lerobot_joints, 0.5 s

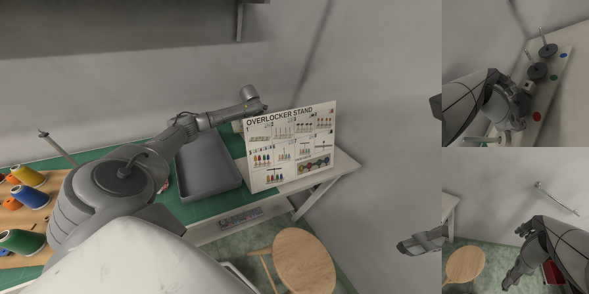R joints 133 59 -93 134 -68 102 -31, 349 -161 323, 0 0 -100, 54 -84 0, 104, tips 9 -10 133, 25 112 135, 7 113 135, -11 113 131. L joints 52 45 -43 74 39 -67 46, 819 364 43, 0 0 -100, -98 -20 0, 65, tips 12 -10 134, 26 -91 136, 7 -91 135, -11 -43 68. Torso joints 650. Base. Camera 120 52 552, 56 45 -70, 62 -78 0
{"right_j1.pos": 133.3, "right_j2.pos": 59.3, "right_j3.pos": -92.7, "right_j4.pos": 134.0, "right_j5.pos": -68.3, "right_j6.pos": 101.8, "right_j7.pos": -31.1, "right_grip.pos": 100, "right_thumb_x.pos": 8.8, "right_thumb_y.pos": -10.0, "right_thumb_z.pos": 133.1, "right_index_x.pos": 24.9, "right_index_y.pos": 112.3, "right_index_z.pos": 134.9, "right_middle_x.pos": 6.5, "right_middle_y.pos": 112.7, "right_middle_z.pos": 135.3, "right_ring_x.pos": -11.4, "right_ring_y.pos": 113.1, "right_ring_z.pos": 131.3, "left_j1.pos": 52.4, "left_j2.pos": 44.9, "left_j3.pos": -42.9, "left_j4.pos": 74.2, "left_j5.pos": 39.3, "left_j6.pos": -67.4, "left_j7.pos": 46.2, "left_grip.pos": 63, "left_thumb_x.pos": 11.9, "left_thumb_y.pos": -9.8, "left_thumb_z.pos": 134.1, "left_index_x.pos": 26.2, "left_index_y.pos": -91.0, "left_index_z.pos": 135.6, "left_middle_x.pos": 6.7, "left_middle_y.pos": -90.9, "left_middle_z.pos": 135.3, "left_ring_x.pos": -10.8, "left_ring_y.pos": -43.2, "left_ring_z.pos": 67.6, "t1.pos": 650.1, "forward.pos": 0.0, "left.pos": 0.0, "turn_left.pos": 0.0}

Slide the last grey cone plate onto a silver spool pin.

{"right_j1.pos": 133.3, "right_j2.pos": 59.3, "right_j3.pos": -92.7, "right_j4.pos": 134.0, "right_j5.pos": -68.2, "right_j6.pos": 101.8, "right_j7.pos": -31.1, "right_grip.pos": 100, "right_thumb_x.pos": 8.8, "right_thumb_y.pos": -9.9, "right_thumb_z.pos": 133.1, "right_index_x.pos": 24.9, "right_index_y.pos": 112.2, "right_index_z.pos": 134.9, "right_middle_x.pos": 6.5, "right_middle_y.pos": 112.7, "right_middle_z.pos": 135.4, "right_ring_x.pos": -11.4, "right_ring_y.pos": 113.0, "right_ring_z.pos": 131.4, "left_j1.pos": 54.6, "left_j2.pos": 47.7, "left_j3.pos": -40.7, "left_j4.pos": 79.6, "left_j5.pos": 42.0, "left_j6.pos": -73.5, "left_j7.pos": 45.9, "left_grip.pos": 67, "left_thumb_x.pos": 11.9, "left_thumb_y.pos": -8.7, "left_thumb_z.pos": 134.1, "left_index_x.pos": 25.2, "left_index_y.pos": -94.0, "left_index_z.pos": 135.6, "left_middle_x.pos": 6.7, "left_middle_y.pos": -93.9, "left_middle_z.pos": 135.3, "left_ring_x.pos": -10.8, "left_ring_y.pos": -43.0, "left_ring_z.pos": 71.4, "t1.pos": 650.1, "forward.pos": 0.0, "left.pos": 0.0, "turn_left.pos": 0.0}
